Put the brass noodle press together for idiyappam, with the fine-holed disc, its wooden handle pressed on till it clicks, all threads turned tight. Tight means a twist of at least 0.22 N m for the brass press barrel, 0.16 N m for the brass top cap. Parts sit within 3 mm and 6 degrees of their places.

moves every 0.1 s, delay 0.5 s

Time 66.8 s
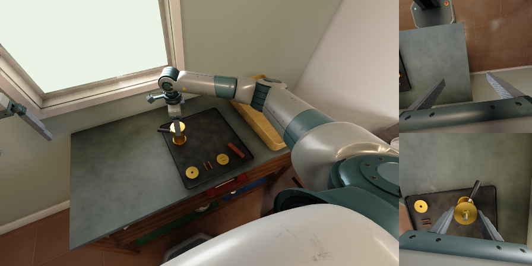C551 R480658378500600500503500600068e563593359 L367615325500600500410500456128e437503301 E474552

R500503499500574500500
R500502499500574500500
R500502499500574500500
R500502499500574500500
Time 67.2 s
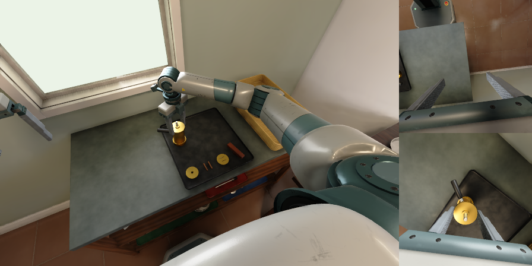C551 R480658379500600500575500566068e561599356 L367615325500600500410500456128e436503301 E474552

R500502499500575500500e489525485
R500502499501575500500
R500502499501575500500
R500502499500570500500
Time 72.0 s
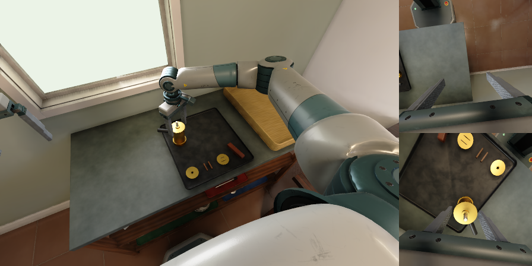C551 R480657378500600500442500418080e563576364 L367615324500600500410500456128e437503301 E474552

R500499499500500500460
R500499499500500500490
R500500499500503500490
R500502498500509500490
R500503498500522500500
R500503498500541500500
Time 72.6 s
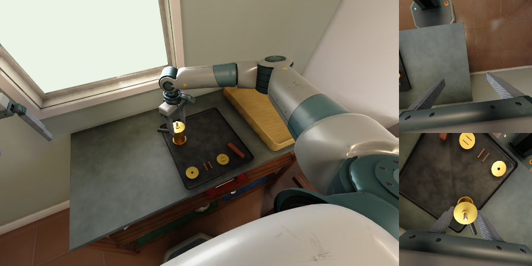C551 R480658378500600500443500418068e563576364 L367615324500600500410500456128e437503301 E474552

R500503498500557500500
R500503498500566500500
R500503498500569500500
R500503498500570500500
R500503498500571500500
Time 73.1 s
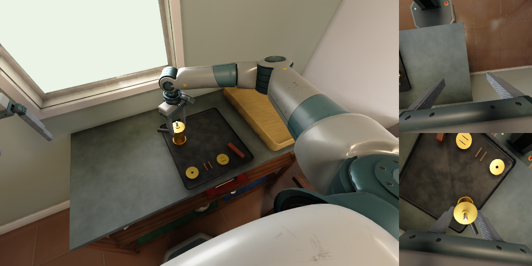C551 R480658378500600500433500426068e563577364 L367615324500600500410500456128e437503301 E474552

R500503498500571500500
R500503498500571500500
R500503498500571500500
R500503498500571500500
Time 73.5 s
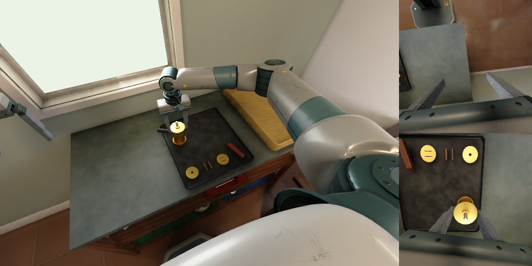C551 R480658378500600500401500488068e564580363 L367615324500600500410500456128e437503301 E474552

R500503498500571500500
R500503498500570500500
R500503498500570500500
R499503498500570500500
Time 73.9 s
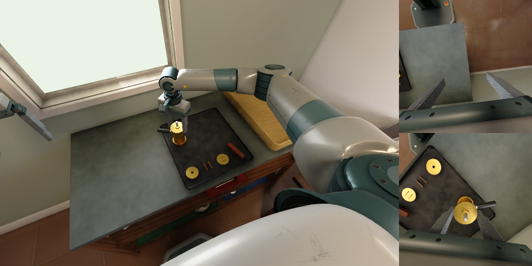C551 R480658378500600500421500561068e564584362 L367615324500600500410500456128e437503301 E474552

R499503499500571500500
R499503499500571500500
R500503499500571500500
R500503499500571500500
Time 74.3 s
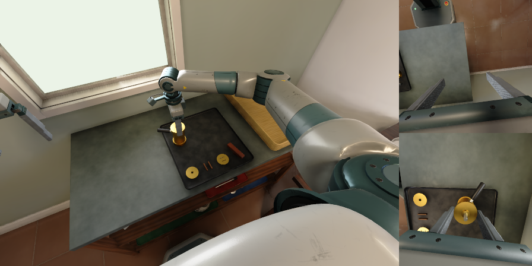C551 R480658378500600500487500599068e564587361 L367615324500600500410500456128e437503301 E474552

R500503499500571500500
R500503499500571500500
R500503499500571500500
R500503499500571500500
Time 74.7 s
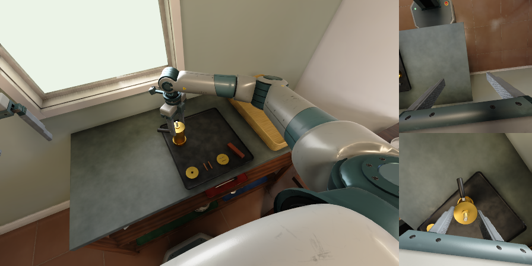C551 R480658378500600500560500580068e563592359 L367615325500600500410500456128e436503301 E474552

R500503499500571500500
R500503499500571500500
R500503499500571500500e492523488
R500503499500568500500
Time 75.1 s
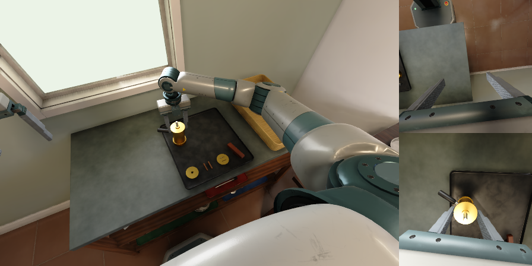C551 R480658378500600500599500514068e562597357 L367615325500600500410500456128e437503301 E474552

R500503499500562500500
R500503499500549500500
R500503499500530500500
hold
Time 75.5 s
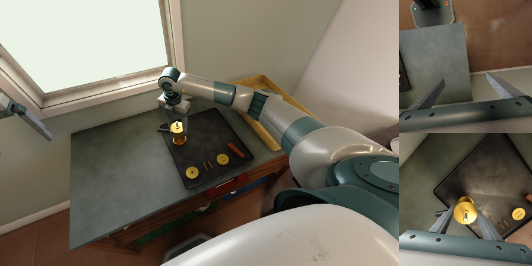C551 R480658378500600500580500440068e561602354 L367615325500600500410500456128e437503301 E474552

hold
hold
hold
R500501499500501500512
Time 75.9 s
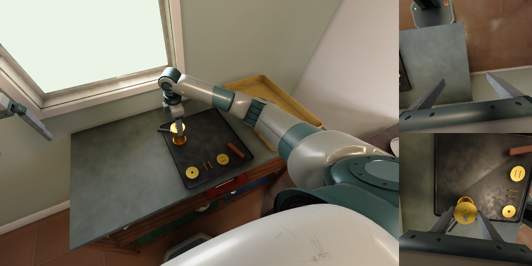C551 R480658378500600500528500404068e559608352 L367615325500600500410500456128e437503301 E474552

R500500499500497500500
R500499499500478500500
R500497499501457500500
R500497499501440500500
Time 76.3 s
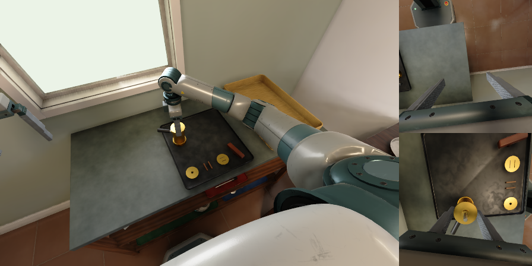C551 R480658379500600500521500402068e559608351 L367615325500600500410500456128e437503301 E474552

R501498498500432500500
R500498499500429500500
R500499499500429500500
R500499499500429500500
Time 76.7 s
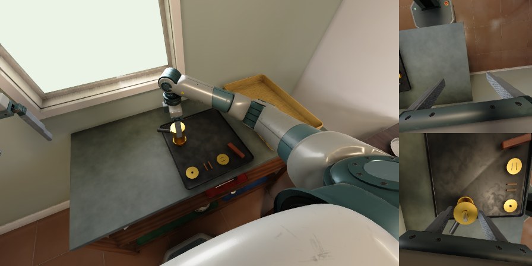C551 R480658378500600500538500408080e560606352 L367615324500600500410500456128e437503301 E474552

R500499499500429500500
R500499498500429500500
R500499499500429500500
R500499499499429500500
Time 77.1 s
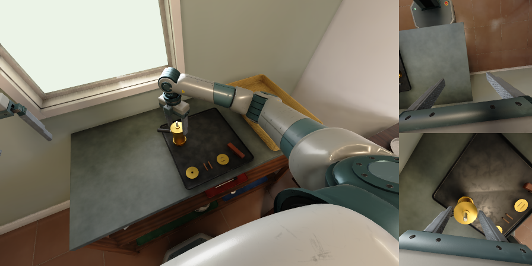C551 R480658378500600500592500460080e562600355 L367615324500600500410500456128e437503301 E474552

R500498499499429500500
R500499499499429500500
R500499499500429500500
R500499499500429500500
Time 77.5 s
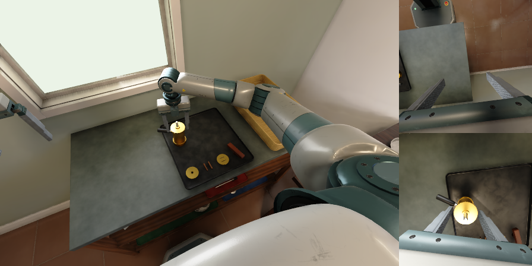C551 R480658378500600500593500537080e563595358 L367615324500600500410500456128e437503301 E474552

R500498499500429501500
R500498499500429500500
R500499498500429500500
R500499499500428500500
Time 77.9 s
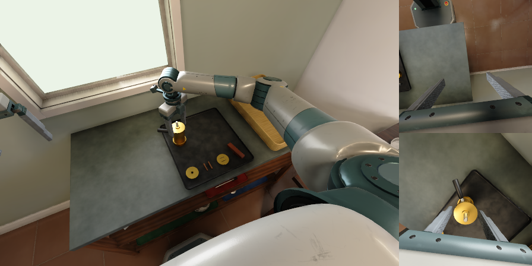C551 R480658378501600500539500592080e563590360 L367615324500600500410500456128e437503301 E474552

R500499499500428500500
R501499499500429500500
R500499499500429500500
R500499498500429500500
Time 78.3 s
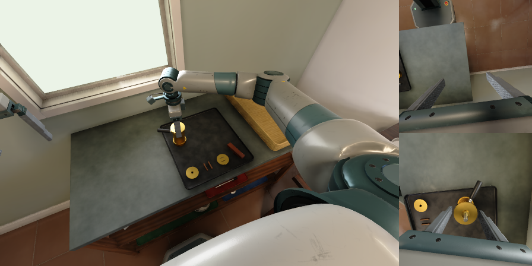C551 R480658378500600500461500592080e563585361 L367615324500600500410500456128e437503301 E474552

R500498499500429500500
R500499499500429500500
R500499499500429499500
R500499499500429500500
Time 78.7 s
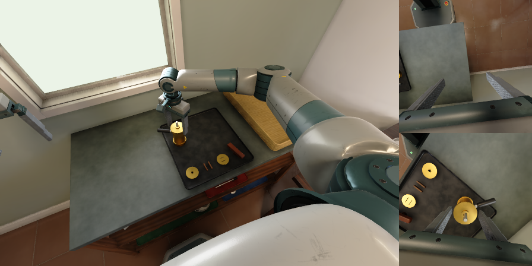C551 R480658378500600500407500537080e564582362 L367615324500600500410500456128e437503301 E474552

R500499498500432500500
R500499499500451500500
R500498499500472500500
hold
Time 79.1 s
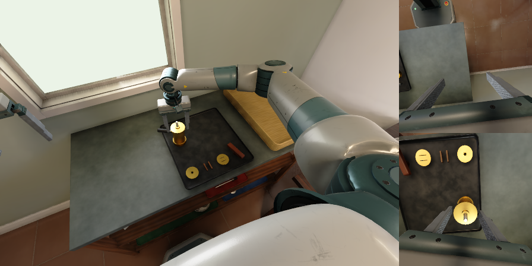C551 R480658378500600500408500460080e564578363 L367615324500600500410500456128e437503301 E474552

hold
hold
hold
R500499499500500500460
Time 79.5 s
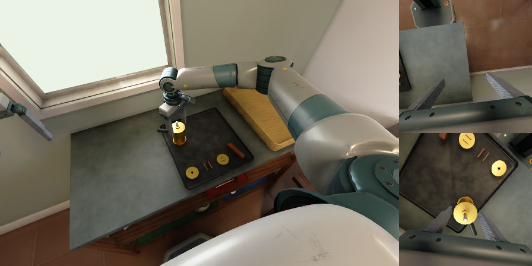C551 R480658378500600500448500414080e563576364 L367615324500600500410500456128e437503301 E474552

R500499499500500500460
R500499498500500500460
R500499498500500500490
R500500498500503500490
R500502499500508500490
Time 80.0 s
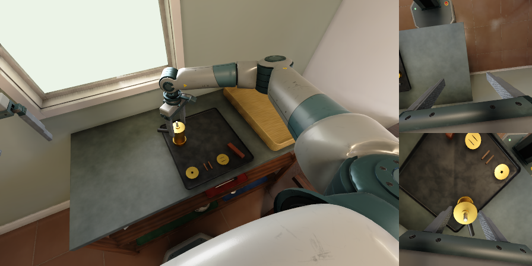C551 R480658378500600500450500413075e563576364 L367615324500600500410500456128e437503301 E474552

R500504499500523500500
R500504499500541500500
R500504499500558500500
R500504499500567500500
R500504499500571500500
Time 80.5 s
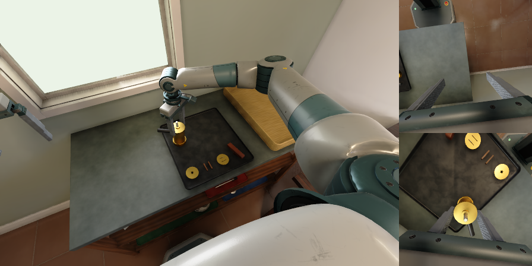C551 R480658378500600500448500415068e563576364 L367615324500600500410500456128e437503301 E474552

R500504499500572500500
R500504499500572500500
R500504499500572500500
R500504499500572500500
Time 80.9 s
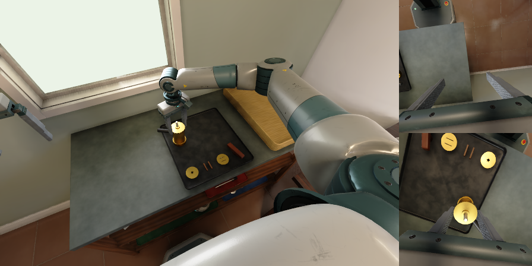C551 R480658379500600500412500452068e563578363 L367615325500600500410500456128e436503301 E474552

R500504499500572500500
R500504499500572500500
R500504499500572500500
R500504499500572500500
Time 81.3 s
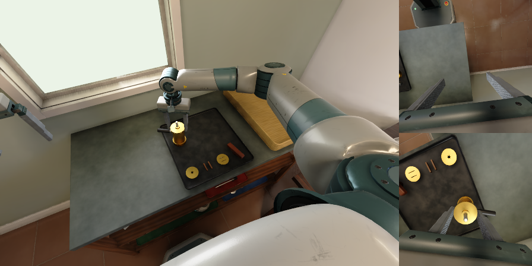C551 R480658379500600500404500529068e563582363 L367615325500600500410500456128e436503301 E474552

R500504499500572500500
R500504499500572500500
R500504499500572500500
R500504499500572500500
